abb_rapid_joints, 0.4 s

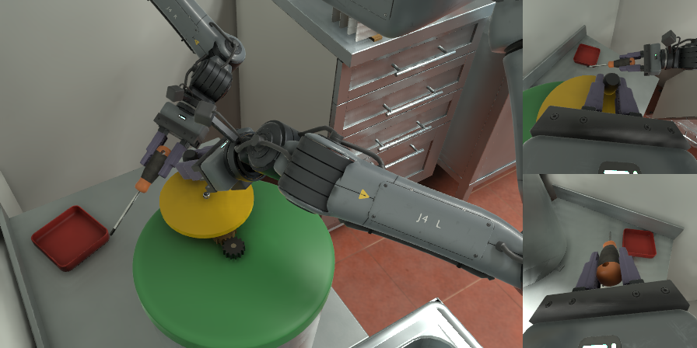R joints 39 48 -132 112 78 -32 -152, 338 -192 159, 85 23 -47, 37 -90 22, 33. L joints 27 44 -57 128 -41 -25 -125, 346 -21 310, 23 -77 -59, -96 -28 0, 23. Torso joints 473. Base. Camera 619 501 920, -42 -53 -74, -78 62 0
T_ROB_R: MoveAbsJ [38.9,47.9,-131.7,112.2,77.6,-32.5,-152.2], vmax, fine, tool0;
T_ROB_R: g_MoveTo 32.7;
T_ROB_L: MoveAbsJ [26.9,44.1,-56.9,128.3,-41.4,-25.3,-125.0], vmax, fine, tool0;
T_ROB_L: g_MoveTo 23.0;
Set_torso [472.7];
Set_base [0.0,0.0,0.0];

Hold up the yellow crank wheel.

T_ROB_R: MoveAbsJ [8.6,44.3,-106.4,98.7,83.3,-16.5,-151.2], vmax, fine, tool0;
T_ROB_R: g_MoveTo 0.4;
T_ROB_L: MoveAbsJ [27.2,44.2,-56.7,128.8,-41.9,-25.5,-124.2], vmax, fine, tool0;
T_ROB_L: g_MoveTo 0.0;
Set_torso [473.8];
Set_base [0.0,0.2,0.0];
